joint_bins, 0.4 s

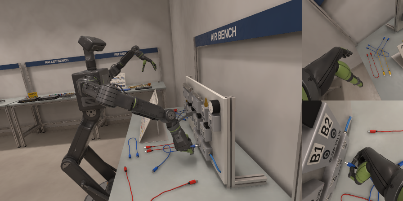R joints 89 59 -119 81 -106 40 -37, 578 -401 66, 52 50 -69, 0 -81 -59, 2, tips 17 34 107, 18 56 109, 7 45 63, -10 43 56, -22 42 51. L joints 106 86 -69 104 89 -91 18, 405 448 412, -1 -1 -100, -100 1 1, 96, tips 15 12 123, 21 -106 124, 4 -106 125, -13 -107 122, -28 -104 102. Torso joints 457. Base. Camera 398 -1228 554, 0 97 -25, 99 -2 -11

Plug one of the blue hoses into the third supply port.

126 120 130 118 134 128 124 0 128 128 128 128 128 128 128 128 128 128 128 128 128 128 128 128 128 128 128 128 128 128 255 128 128 128 128 128 128 128 128 128 128 128 128 128 128 128 128 128 128 128
